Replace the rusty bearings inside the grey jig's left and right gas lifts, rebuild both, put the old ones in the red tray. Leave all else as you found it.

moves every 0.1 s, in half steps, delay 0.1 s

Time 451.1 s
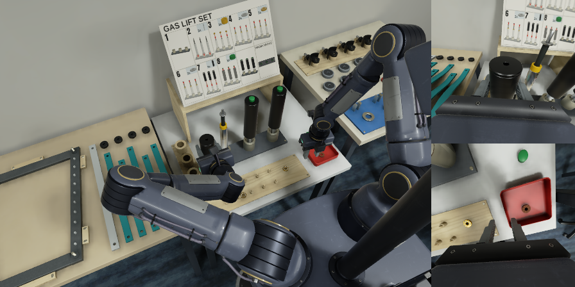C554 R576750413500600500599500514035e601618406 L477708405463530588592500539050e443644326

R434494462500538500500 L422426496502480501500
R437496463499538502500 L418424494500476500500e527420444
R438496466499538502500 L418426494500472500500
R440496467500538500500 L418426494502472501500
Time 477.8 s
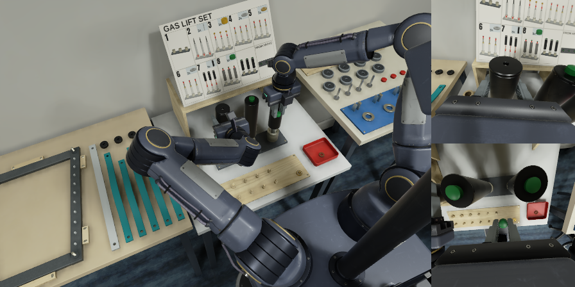C554 R539694423500600500592500540019e602603392 L494703429467529590594500535050e457641349

R400446500 L501506498
R400454500
R398458501
R399464499
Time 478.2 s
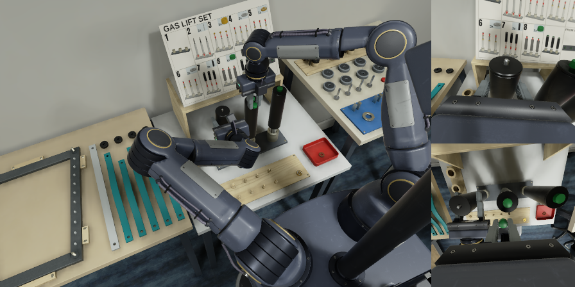C554 R517683423500600499592500540019e585609393 L494704430467529590594500535050e457642349

R401470498
R419484497
R447502498
R478508500
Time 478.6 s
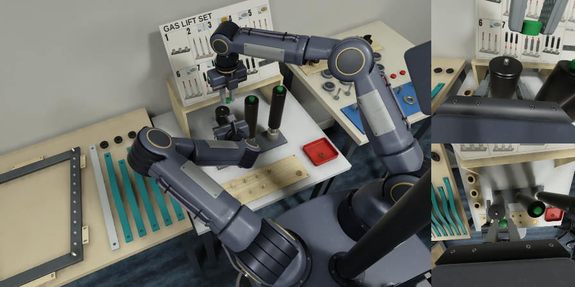C554 R498679423501600499592500540019e569618391 L494704430467529590594500535050e457641349

R496504500
hold
hold
hold
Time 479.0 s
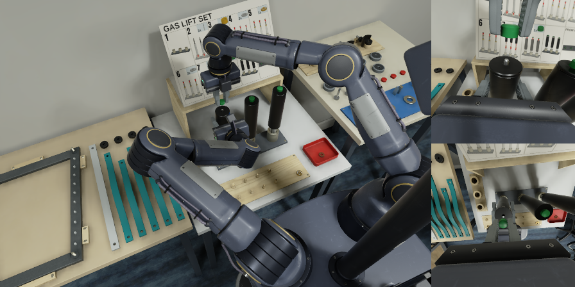C554 R496680423500600500592500540019e568618391 L494704429467529590594500535050e457641349

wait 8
R504498500
hold
hold
hold
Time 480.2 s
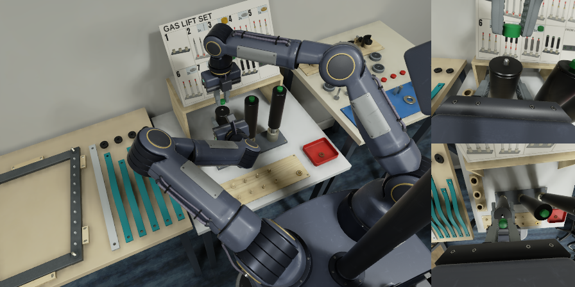C554 R497680423500600500592500540019e569618391 L494704429467529590594500535050e457641349

R501514498
R501530498e500514511
R503536499
R503530499
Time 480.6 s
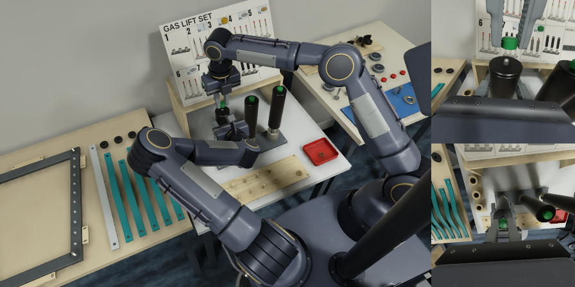C554 R497685424500600500592500540019e569620393 L494704430467529590594500535050e457642349

R503524497
R503520499
R503516499
R503516499
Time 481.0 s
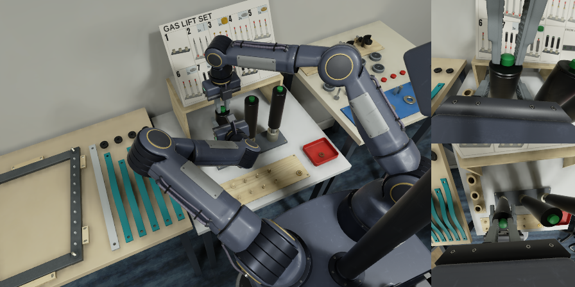C554 R497689423500600500592500540019e569620394 L494704429467529590594500535050e457642349

R503522499
R503528499
R503528499
L503500499
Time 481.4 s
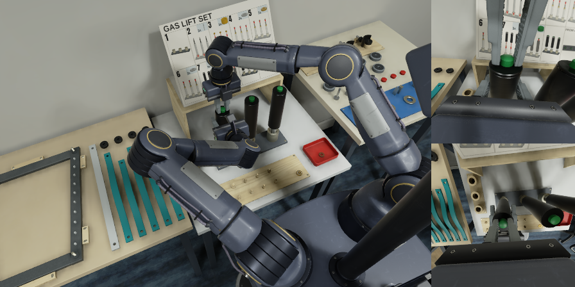C554 R496689423499600500592501540019e569620394 L494704429467529590594500535050e456642349

hold
hold
R503518499
R503510499
R503502497
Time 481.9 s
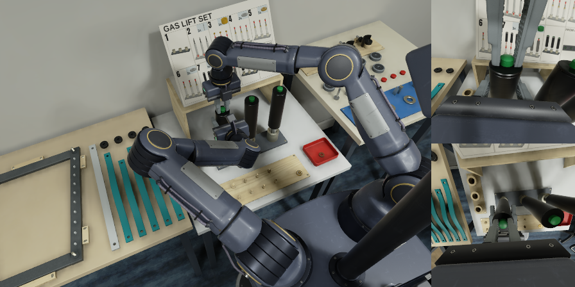C554 R496689424500600500592500540019e569621394 L494704430467529590594500535050e457642349

R503496497
R503494497
hold
hold
hold
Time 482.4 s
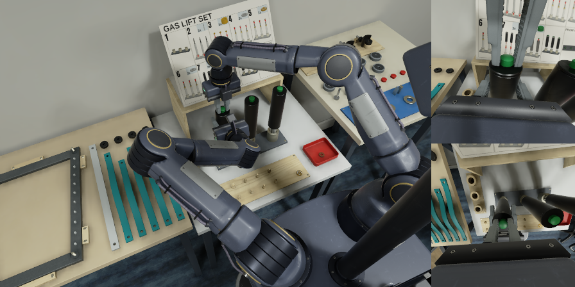C554 R497689423500600500592500540019e569620394 L494704429467529590594500535050e457642349

hold
R503494499500500500516 L503502499500500500525
hold
hold
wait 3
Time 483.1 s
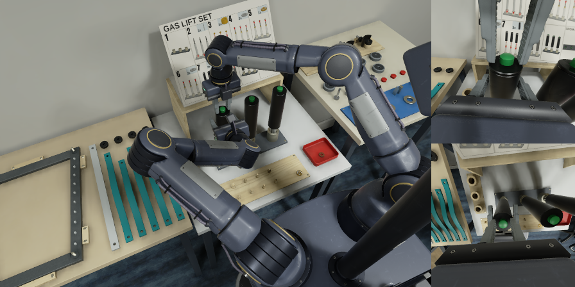C554 R497688424500600500592500540035e569620393 L494705429467530590594500535075e457642349

hold
hold
R503490499 L506498485
R504470500 L514498460
R521458507 L525498443e499504502
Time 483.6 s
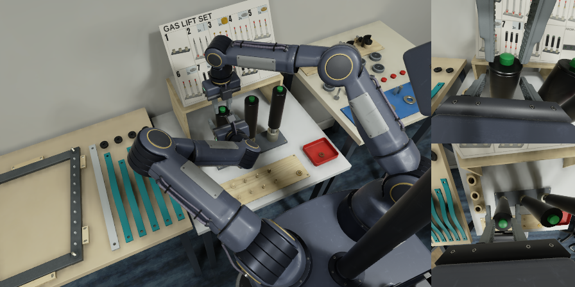C554 R497687424500600500592500540035e569620393 L495705427467529590594500535075e457642349

R549460518 L530498443e500510506
R576470531 L547498459500502500500e512514522
R592478538 L573498480500506500500e531518545
R602488542 L598498499500512500500e552524563
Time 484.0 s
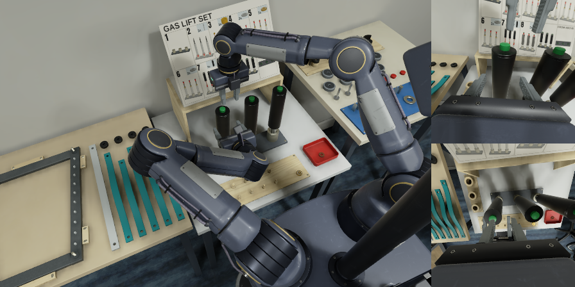C554 R508680428500600500592500540035e581613395 L503704417468530590594500534075e459644354

R604496543 L611498513500514500500e556524569
R602502542 L610498526500516500500e563520563
R604506541 L610498539500518500500e564516554
R597508538 L603498549500518500500e562512545
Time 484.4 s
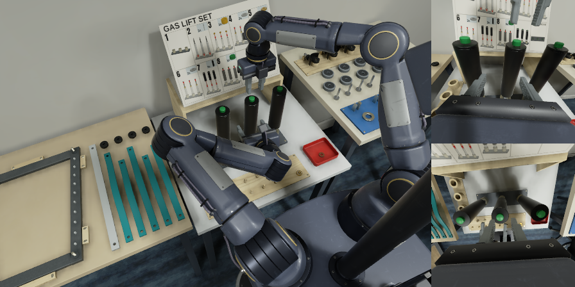C554 R529680438499600500592501540035e597608396 L526704421478530593597500523075e473648367

R591506535 L599496558500518500500e558510539
R570512529 L584496558502514501500e552508532
R540522514 L560498549500510500500e537510522
R514530503 L532498548500506500500
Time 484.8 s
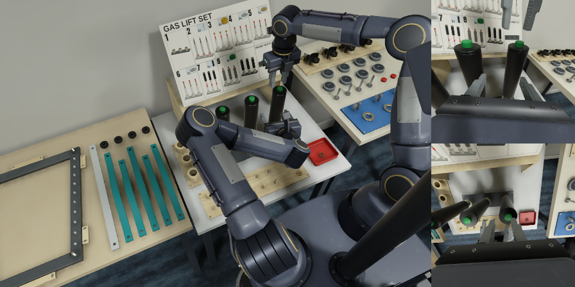C554 R546682445499600500592501540035e606607397 L545704434488529595599500513075e484651374

R503534499 L509498558
R501526498 L495498560
R499512497 L492498555
R499500497 L496498537
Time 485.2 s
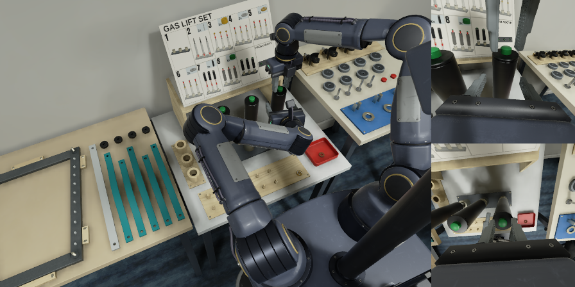C554 R547688445500600500592500540035e606608398 L547704446489529595599500511075e486651375

L498498516
hold
hold
hold
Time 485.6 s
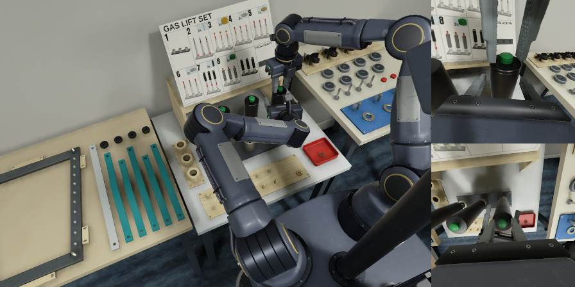C554 R547688445500600500592500540035e606608398 L547704450490529595599500511075e486651375

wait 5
R497500497
hold
hold
hold
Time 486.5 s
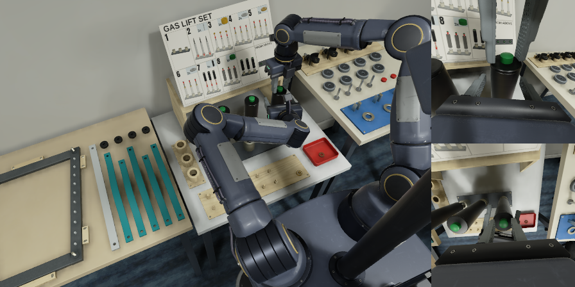C554 R547689445500600500592500540035e606608398 L547704450490529595599500511075e486651375

R502498496500500500465 L501498498500500500460
L501498498500500500460
L501498498500500500460
hold
L499498497500500500460
L499498497500500500460
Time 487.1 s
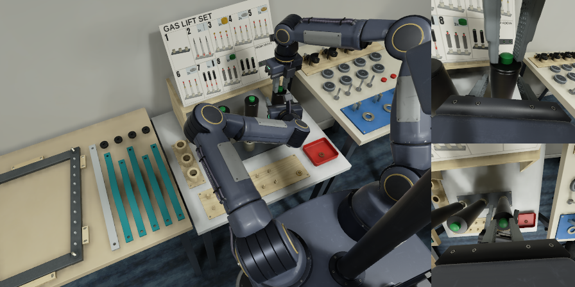C554 R547689445500600500592500540019e606608398 L547704450490530595599500511050e486650375

L499498497500500500490
L499498497500500500490
R499494497 L501500498500500500490e496510500
R501486498 L501502498
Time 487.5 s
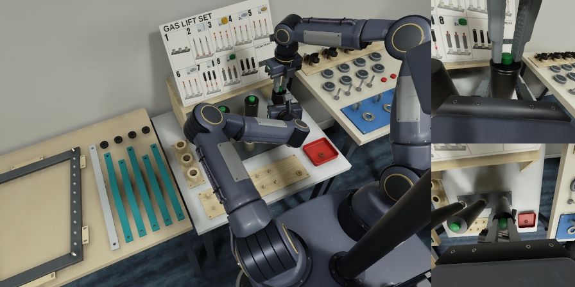C554 R547689445500600500592500540019e606608398 L547704450490530595599500511049e486651375

R499478497
R499470497
R499466497
R501474498
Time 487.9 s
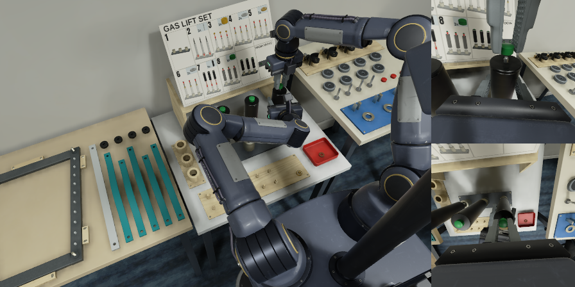C554 R547684445500600500592500540019e606607397 L547704450490529595599500511049e485652375

R501478498
R501488498
hold
hold
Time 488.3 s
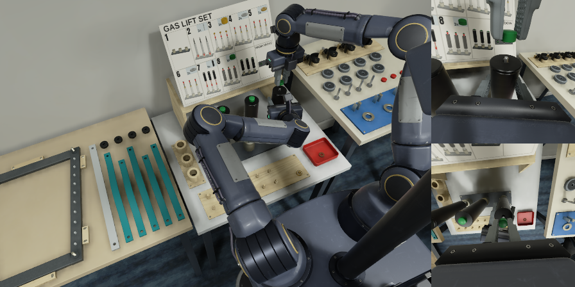C554 R547681445500600500592500540019e606606396 L547704450490530595599500511049e485652375

hold
R526502504
R555508509
R574526515 L501502498500500500500
R578548515e543506505
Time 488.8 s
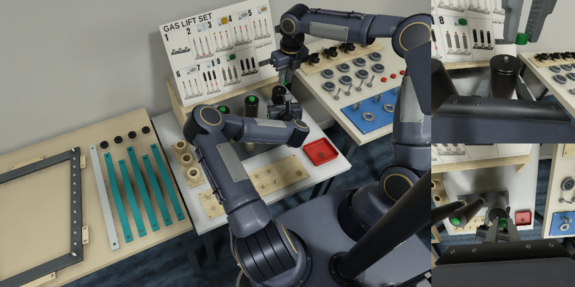C554 R554683447500600500592500540019e612605395 L547704450490530595599500511049e485652375

R573568513e539512512 L499502497
R563582509501500498500e528516516
R554592505
R548596500
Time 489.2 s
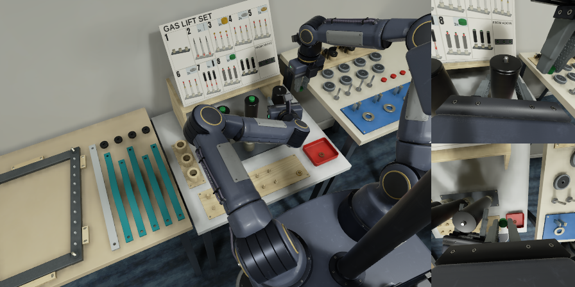C554 R569698450500600500592500540019e619608398 L547704450490529595599500511049e485652375

R542600498
R538600498 L499498497
R536600497 L499482497
R534602497 L499460497
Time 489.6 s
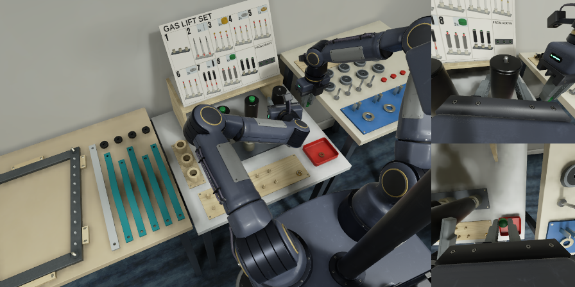C554 R578720450500600499592500540019e620615404 L546704450490530595599500511049e485651375

R530600495 L502434496
R526600495 L502424496e494454482
R521600496 L501410498e491452479
R514598497 L499398497e492444473
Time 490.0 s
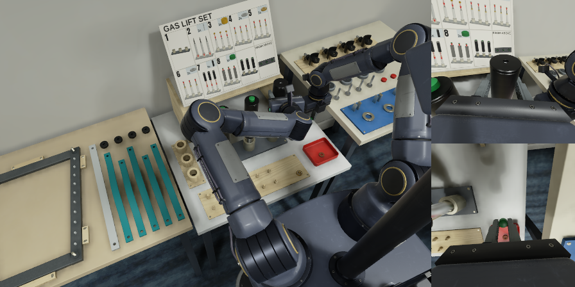C554 R585742450500600499592500540019e619626412 L547691450490530595599500511049e484641372

R508584497 L499388497e494436467
R503562499 L499392497e496442468
R498540499 L501390498e498446467
R499526497 L499396497e500452468
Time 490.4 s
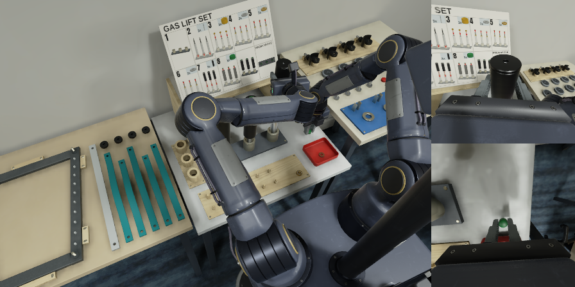C554 R586759450500600500592500540019e616636418 L547669450490530595599500511049e483628364

L499410493e499460471
L493432484
L481462457502498501500
L466486430502496501500
